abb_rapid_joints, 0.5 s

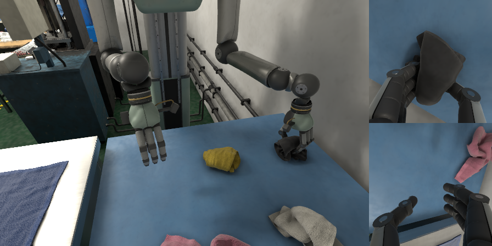R joints 1 2 -14 110 -9 -88 15, 524 -126 982, 37 6 -93, 92 14 37, 50, tips 0 -35 145, 23 32 146, 0 33 147, -23 33 146. L joints 2 -2 19 92 16 -82 -11, 487 387 864, 18 6 -98, -90 -40 -19, 17, tips 0 22 145, 23 -12 147, 0 -13 147, -23 -12 147. Torso joints 936. Base. Camera 904 -99 1378, -77 14 -62, 19 98 -2
T_ROB_R: MoveAbsJ [0.7,2.0,-14.2,110.1,-8.8,-88.5,14.5], vmax, fine, tool0;
T_ROB_R: g_MoveTo 49.6;
T_ROB_R: Set_thumb [0.0,-34.5,145.3];
T_ROB_R: Set_index [23.0,32.3,146.3];
T_ROB_R: Set_middle [0.0,32.8,146.6];
T_ROB_R: Set_ring [-23.0,33.3,146.4];
T_ROB_L: MoveAbsJ [2.0,-1.6,19.0,92.0,15.7,-81.8,-11.2], vmax, fine, tool0;
T_ROB_L: g_MoveTo 17.2;
T_ROB_L: Set_thumb [0.0,21.9,145.3];
T_ROB_L: Set_index [23.0,-11.7,146.5];
T_ROB_L: Set_middle [0.0,-13.1,147.1];
T_ROB_L: Set_ring [-23.0,-12.2,146.8];
Set_torso [935.9];
Set_base [0.0,0.0,0.0];

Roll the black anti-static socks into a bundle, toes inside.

T_ROB_R: MoveAbsJ [0.7,2.1,-14.2,110.2,-8.8,-88.5,14.5], vmax, fine, tool0;
T_ROB_R: g_MoveTo 50.0;
T_ROB_R: Set_thumb [0.0,-35.0,145.0];
T_ROB_R: Set_index [23.0,33.0,146.2];
T_ROB_R: Set_middle [0.0,33.0,146.4];
T_ROB_R: Set_ring [-23.0,33.4,146.3];
T_ROB_L: MoveAbsJ [9.2,4.1,15.4,82.8,16.6,-95.3,-8.7], vmax, fine, tool0;
T_ROB_L: g_MoveTo 2.5;
T_ROB_L: Set_thumb [0.0,20.0,144.8];
T_ROB_L: Set_index [23.0,-10.6,146.2];
T_ROB_L: Set_middle [0.0,-10.5,145.6];
T_ROB_L: Set_ring [-23.0,-10.9,146.2];
Set_base [0.0,0.1,0.0];
